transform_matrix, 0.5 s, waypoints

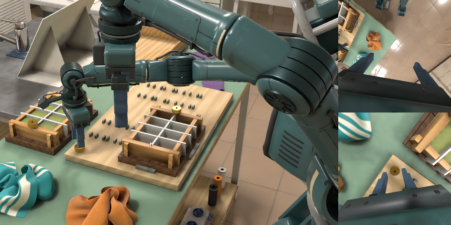R 619 -321 67, -1 0 -100, 41 -91 -1, 39. L 469 117 447, 0 0 -100, 0 100 0, 110. Base. Camera 438 844 867, -6 -85 -52, -100 5 3
right matrix: 0.913 0.408 -0.007 0.619 0.408 -0.913 0.004 -0.321 -0.005 -0.006 -1.000 0.067; gripper: 0.039
left matrix: -1.000 0.000 0.000 0.469 0.000 1.000 0.000 0.117 0.000 0.000 -1.000 0.447; gripper: 0.110
base: 0.000 0.000 0.000

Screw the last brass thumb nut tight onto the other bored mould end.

right matrix: 0.910 0.415 0.001 0.617 0.415 -0.910 -0.002 -0.320 0.000 0.003 -1.000 0.040
